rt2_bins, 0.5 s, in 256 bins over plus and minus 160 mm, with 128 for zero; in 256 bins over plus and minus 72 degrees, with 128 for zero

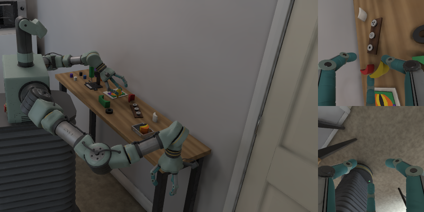R 475 -573 94, 0 4 -100, -87 -50 -1, 70, tips 0 -43 147, 38 22 147, -37 22 147. L 553 274 101, 59 -45 -67, -79 -49 -37, 58, tips 0 34 147, 38 -21 147, -29 -18 146. Base. Camera -59 -1489 971, 40 80 -46, 91 -39 11

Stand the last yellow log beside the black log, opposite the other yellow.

0 128 128 128 128 128 128 129 128 128 128 128 128 128 128 128 128 135 39 135 129 130 106 177 128 128 128 128 128 128 128 128 128 128 128 128
